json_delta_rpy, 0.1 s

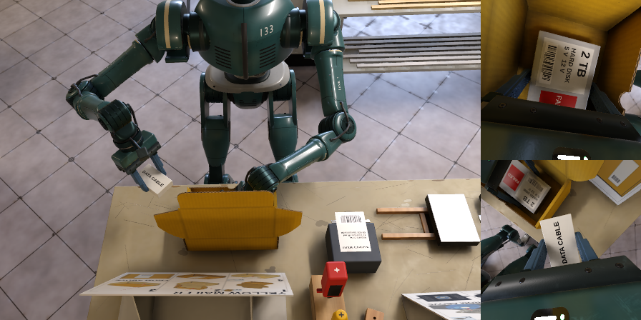R 488 -247 167, 22 26 -94, 77 -64 0, 53. L 532 -46 18, 0 -41 -91, -100 0 0, 110. Base. Camera 1124 22 1090, -60 -3 -80, 0 100 -4

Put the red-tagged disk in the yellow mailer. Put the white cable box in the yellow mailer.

{"right": {"position": {"x": 0.4, "y": 8.9, "z": -0.9}, "grip": 0.37}, "left": {"position": {"x": 0.0, "y": 0.0, "z": 8.0}}}
